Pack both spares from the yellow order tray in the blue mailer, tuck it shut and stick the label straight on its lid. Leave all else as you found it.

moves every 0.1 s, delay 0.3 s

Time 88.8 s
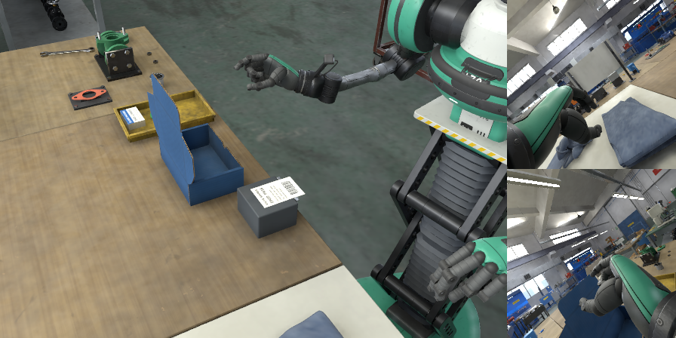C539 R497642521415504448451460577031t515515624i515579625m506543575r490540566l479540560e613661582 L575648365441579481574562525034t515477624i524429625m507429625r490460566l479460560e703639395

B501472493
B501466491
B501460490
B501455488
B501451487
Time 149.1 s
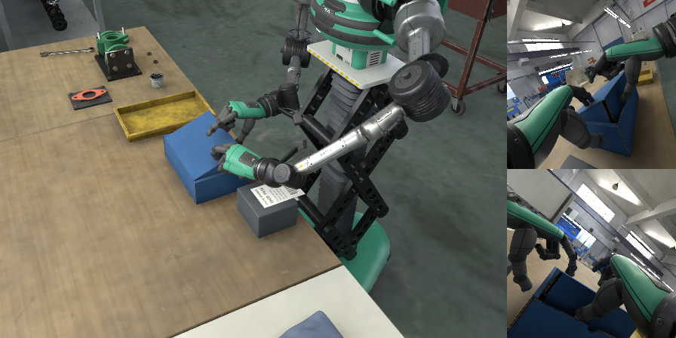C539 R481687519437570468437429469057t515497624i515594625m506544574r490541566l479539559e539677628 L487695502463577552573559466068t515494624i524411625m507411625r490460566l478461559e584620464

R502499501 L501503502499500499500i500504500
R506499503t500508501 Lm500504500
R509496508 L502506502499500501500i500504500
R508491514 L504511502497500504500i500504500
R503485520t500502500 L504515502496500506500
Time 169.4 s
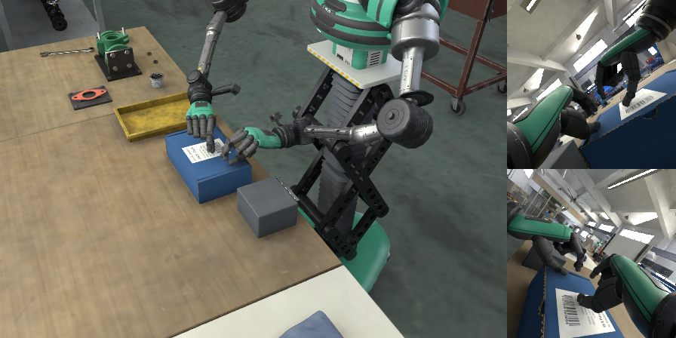C539 R473692516507576436508435424024t522520625i515575625m506544574r490540566l479539560e482640640 L486694507427557462550582527017t515469625i524437625m507436625r490460566l479461560e585648477

R497490500t490490499 L499490498
R495479505500501500500 L503478493500501500500
R491471519500503500500t501498500 L513470479499504503500
R487471533500506500500t506506501 L521469466497506506500t500493499
R485477543500507500500t507507501 L526473459497507507500t501486499
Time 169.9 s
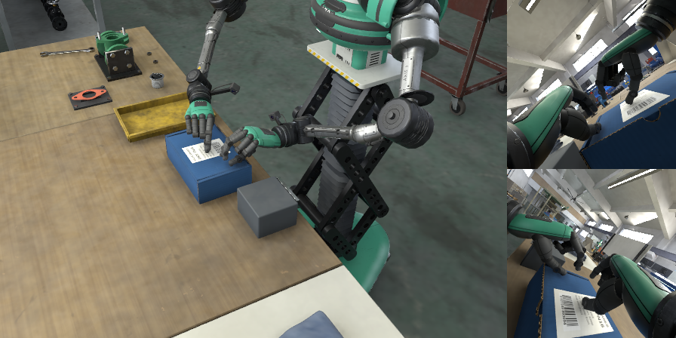C539 R472692516507577436508436424026t511518624i515575625m506544574r490540566l479539560e481639640 L486693507427557462550582527021t516472625i524437625m507436625r490460566l479461560e586647476

R482483547499508500500t505506500 L524479460497508507500t501486499e536465487
R480486548500508500500 L518486468497506506500t501492499
R480487547500508500500 L511491479498504504500
R481487546500508500500 L505496490
R483488542500507499500
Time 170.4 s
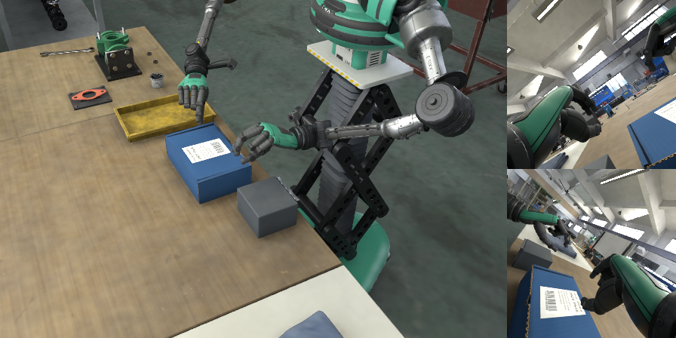C539 R465678533499576436500436424026t514518625i515575625m506544574r490540566l479539560e482631659 L495678490419549468545587518022t514474625i524437625m507436625r490460566l479461560e603631467

R487490531500505499500
R492494519500504500500
R496498509
hold
hold
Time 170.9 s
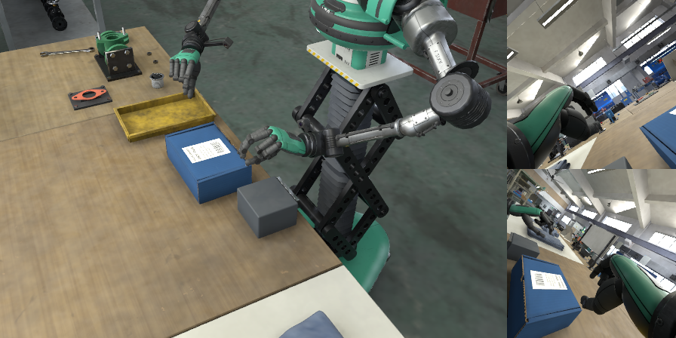C539 R456672555491577436489436424025t515519624i515575625m506544574r490540566l479539560e491624678 L497675485416545470543589515018t515470624i524437625m507436625r490460566l479461560e607627466

hold
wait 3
L501499501
hold
hold
L500500500
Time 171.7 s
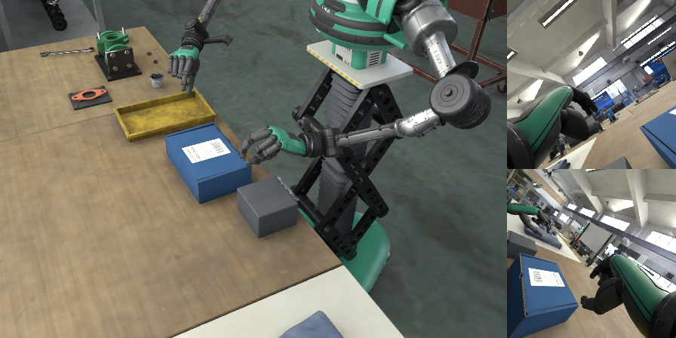C539 R455671558490577437488436424025t515519624i515575625m506544574r490540566l479539560e492623680 L497675485416545470543589515018t515470624i524437625m507436625r490460566l479461560e607627466

hold
hold
hold
hold
hold
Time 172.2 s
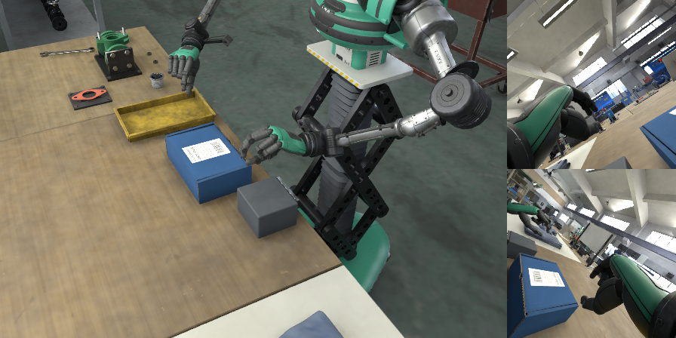C539 R455671558490577437488436424025t515519624i515575625m506544574r490540566l479539560e492623680 L498675485416545470543589515018t515470624i524437625m507436625r490460566l479461560e607627466

hold
hold
hold
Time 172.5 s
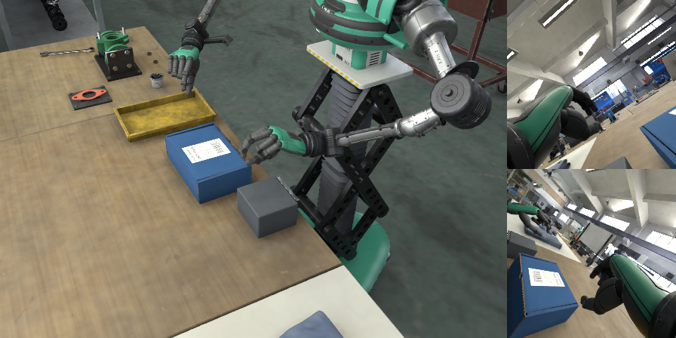C539 R455671558490577437488436424025t515519624i515575625m506544574r490540566l479539560e492623680 L498675485416545470543589515018t515470624i524437625m507436625r490460566l479461560e607627466

hold
hold
hold
hold
hold
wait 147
done
